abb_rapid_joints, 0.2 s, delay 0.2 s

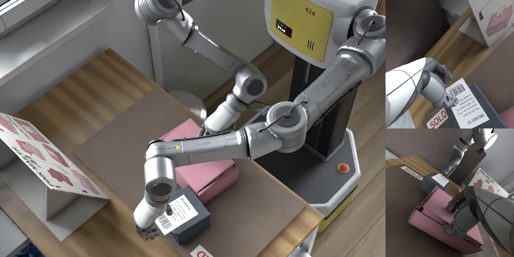R joints 105 26 -113 130 44 -88 144, 533 40 111, 20 -3 -98, 97 -12 20, 42, tips 14 20 134, 25 76 135, 6 79 135, -11 74 131. L joints 86 22 -74 44 83 -75 28, 811 91 116, -40 8 -91, -89 18 41, 45, tips 14 -20 134, 25 -82 136, 7 -81 136, -12 -82 131. Torso joints 694. Base. Camera 1228 713 1591, -39 -43 -82, -70 71 -4
T_ROB_R: MoveAbsJ [104.7,25.6,-112.6,129.5,43.8,-87.8,144.4], vmax, fine, tool0;
T_ROB_R: g_MoveTo 41.6;
T_ROB_R: Set_thumb [13.5,20.1,134.3];
T_ROB_R: Set_index [24.7,76.5,135.2];
T_ROB_R: Set_middle [6.4,79.1,135.3];
T_ROB_R: Set_ring [-11.5,73.9,131.3];
T_ROB_L: MoveAbsJ [85.7,21.8,-74.4,44.3,83.0,-75.2,28.2], vmax, fine, tool0;
T_ROB_L: g_MoveTo 44.8;
T_ROB_L: Set_thumb [13.6,-20.3,134.1];
T_ROB_L: Set_index [24.7,-81.5,135.8];
T_ROB_L: Set_middle [6.7,-81.0,135.6];
T_ROB_L: Set_ring [-11.5,-81.6,131.3];
Set_torso [694.5];
Set_base [0.0,0.0,0.0];

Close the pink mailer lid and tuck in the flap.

T_ROB_R: MoveAbsJ [103.2,27.6,-110.3,127.9,48.3,-81.9,139.9], vmax, fine, tool0;
T_ROB_R: g_MoveTo 39.7;
T_ROB_R: Set_thumb [13.5,21.2,134.3];
T_ROB_R: Set_index [24.7,75.6,135.1];
T_ROB_R: Set_middle [6.3,77.8,135.2];
T_ROB_R: Set_ring [-11.5,74.9,131.3];
T_ROB_L: Set_thumb [13.2,-20.0,134.3];
T_ROB_L: Set_index [24.7,-80.8,136.1];
T_ROB_L: Set_middle [6.7,-81.1,135.8];
Set_base [-0.1,0.0,0.0];
